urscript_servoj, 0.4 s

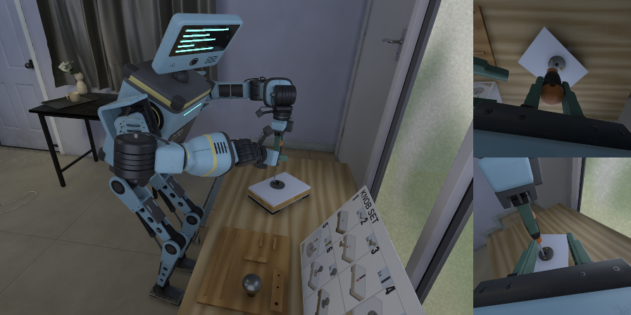R joints 134 58 -113 113 -40 16 126, 551 -126 243, 40 83 -38, 91 -40 8, 52. L joints 124 2 -81 68 -87 101 -119, 540 -35 233, -1 0 -100, 12 99 0, 32. Torso joints 391. Base. Camera 650 -1007 692, -24 85 -47, 96 29 3
servoj([2.3386, 1.0152, -1.9748, 1.9697, -0.6993, 0.2727, 2.1953]) # right
rq_move(134) # right
servoj([2.1728, 0.0308, -1.4178, 1.1951, -1.5177, 1.7570, -2.0798]) # left
rq_move(181) # left
set_torso([0.391])
set_base([0.000, 0.000, 0.0000])

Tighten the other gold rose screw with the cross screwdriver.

servoj([2.1834, 0.0355, -1.4240, 1.2020, -1.5056, 1.7520, -1.2426]) # left
rq_move(255) # left
set_base([0.000, 0.000, 0.0006])
